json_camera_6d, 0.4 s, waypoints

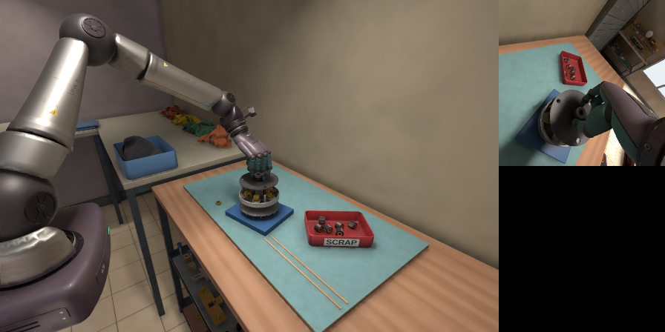R 28 28 780, 4 91 40, 78 23 -59, 16, tips 15 26 124, 17 68 125, 6 45 63, -10 43 56, -22 42 51. Base. Camera 502, -3 -91 -41
{"arm": {"position": [0.028, 0.028, 0.780], "rotation": [0.631, -0.335, 0.700, 0.775, 0.230, -0.588], "gripper": 0.016, "thumb": [0.015, 0.026, 0.124], "index": [0.017, 0.068, 0.125], "middle": [0.006, 0.045, 0.063], "ring": [-0.010, 0.043, 0.056], "little": [-0.022, 0.042, 0.051]}, "base": [0.000, 0.000, 0.000]}

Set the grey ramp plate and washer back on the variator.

{"arm": {"position": [0.029, 0.037, 0.784], "rotation": [0.637, -0.333, 0.696, 0.770, 0.233, -0.594], "gripper": 0.001, "thumb": [0.019, 0.048, 0.118], "index": [0.019, 0.046, 0.118], "middle": [0.006, 0.044, 0.063], "ring": [-0.010, 0.043, 0.056], "little": [-0.021, 0.041, 0.053]}, "base": [0.000, 0.000, 0.000]}
